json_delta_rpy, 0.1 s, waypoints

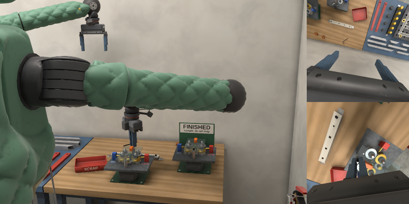R 660 -264 131, 0 0 -100, -75 -67 0, 8. L 900 -17 539, 0 0 -100, 0 100 0, 110. Base. Camera -766 -657 718, 95 19 -26, 19 -98 -3

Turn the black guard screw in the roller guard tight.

{"right": {"position": {"x": -0.1, "y": 0.2, "z": 0.1}, "rotation": {"roll": 0.3, "pitch": -0.2, "yaw": -16.9}, "grip": 0.00}, "left": {"position": {"x": -0.1, "y": 0.0, "z": 0.0}, "rotation": {"roll": -0.1, "pitch": -0.1, "yaw": 0.0}}, "base": {"forward": 0.3, "left": -0.1, "turn_left": 0.0}}
